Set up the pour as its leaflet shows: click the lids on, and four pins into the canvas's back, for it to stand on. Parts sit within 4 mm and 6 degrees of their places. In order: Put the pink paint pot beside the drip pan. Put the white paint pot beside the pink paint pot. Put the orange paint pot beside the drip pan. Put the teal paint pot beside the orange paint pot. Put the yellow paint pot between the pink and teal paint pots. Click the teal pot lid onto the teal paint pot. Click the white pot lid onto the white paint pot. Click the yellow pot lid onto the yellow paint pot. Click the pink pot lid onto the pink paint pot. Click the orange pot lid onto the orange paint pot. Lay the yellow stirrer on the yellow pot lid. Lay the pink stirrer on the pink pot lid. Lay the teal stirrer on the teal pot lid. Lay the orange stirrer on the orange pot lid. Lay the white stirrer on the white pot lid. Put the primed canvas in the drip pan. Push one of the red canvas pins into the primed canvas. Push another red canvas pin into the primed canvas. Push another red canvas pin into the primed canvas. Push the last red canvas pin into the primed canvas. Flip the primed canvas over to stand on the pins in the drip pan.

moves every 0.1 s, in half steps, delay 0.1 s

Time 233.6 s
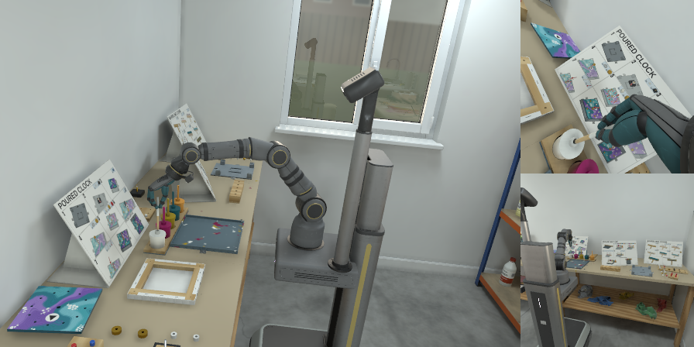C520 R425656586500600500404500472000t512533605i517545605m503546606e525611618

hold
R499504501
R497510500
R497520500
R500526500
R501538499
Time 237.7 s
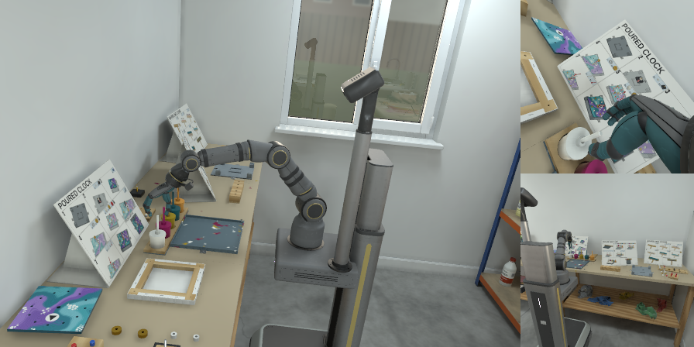C520 R426659583500600500403500476042t512511605i518566605m503566605e526610616

R523478429500540500500
R523492429501540499500
R519498440501532499500
R512498460500522500500
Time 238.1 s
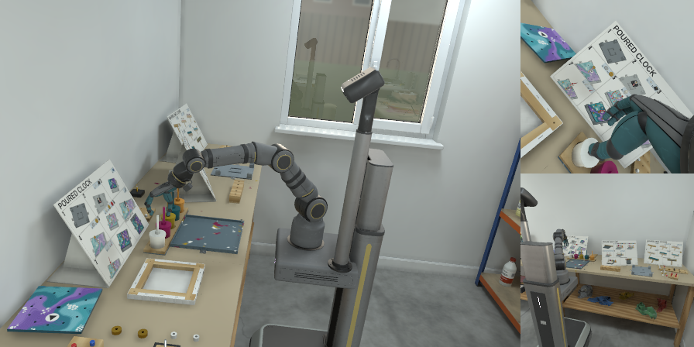C520 R430657570500600500400500499042t512511605i518566605m503566605e527612607

R507498481500512500500
hold
hold
hold
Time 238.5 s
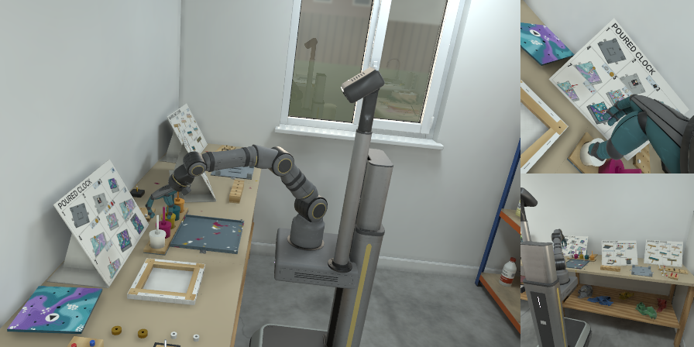C520 R431656568500600500400500504042t512511605i518566605m503566605e527613605

B497502500
B490509500
B478519500
B467529500
B458536500
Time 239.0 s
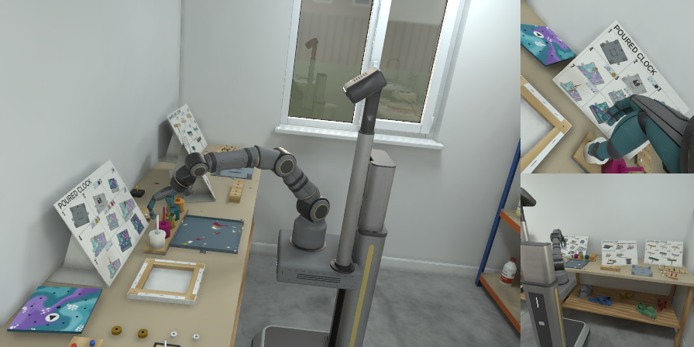C520 R434657565501600500400501504042t512511605i518566605m503566605e531613601

B453540500
B452541500
B454540500
B459535500
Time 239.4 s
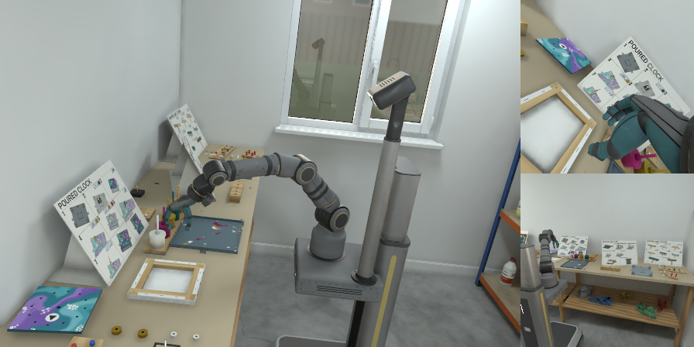C520 R453656545500600500400500504042t512511605i518566605m503566605e552613580

B467528500
B478519501
B490509501
R496502504
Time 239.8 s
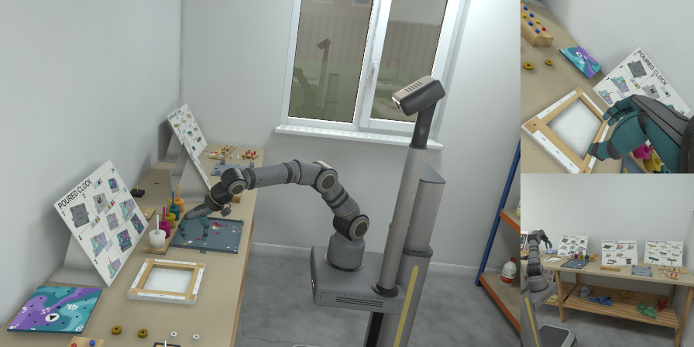C520 R465656535500600500400500504042t512511605i518566605m503566605e560612572

hold
hold
hold
hold
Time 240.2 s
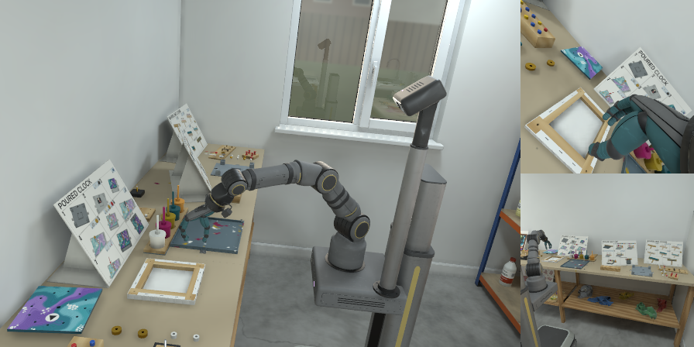C520 R465657534500600500400500504042t512511605i518566605m503566605e561613571

hold
R501526501
R503556500
R504588502
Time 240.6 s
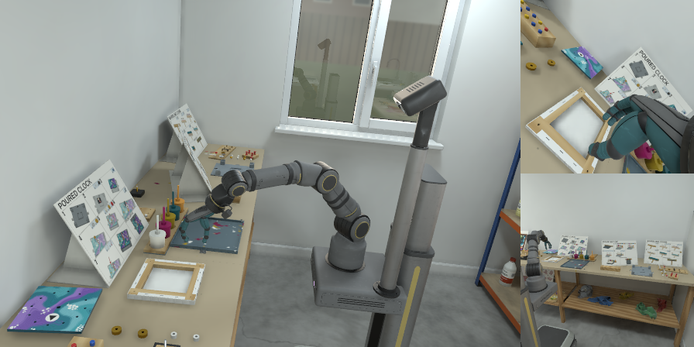C520 R465659534500600500400500504042t512511605i518566605m503566605e561613571

R504598502
R504596502
R504584502
R503560500
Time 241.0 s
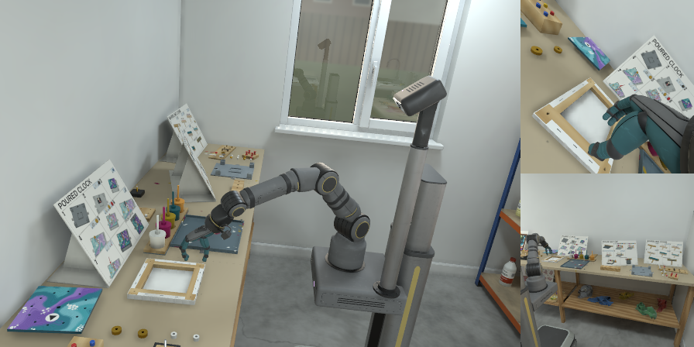C520 R465677534500600500400500504042t512511605i518566605m503566605e561614570

R500538503
R500518503
R500508503
hold
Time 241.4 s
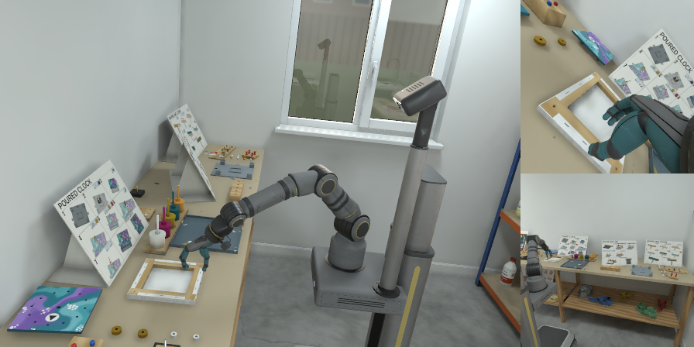C520 R465683534500600500400500504042t512511605i518566605m503566605e560615569

hold
hold
R501520501
R503542500499500501500
R503558500
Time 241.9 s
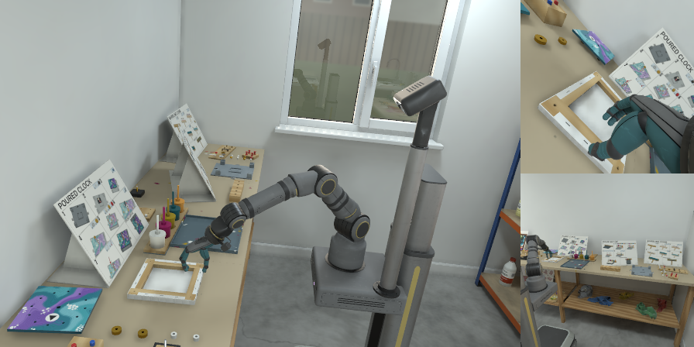C520 R466686534500600500400500504042t512511605i518566605m503566605e560615568

R503556500
R501542501
R500530503
hold
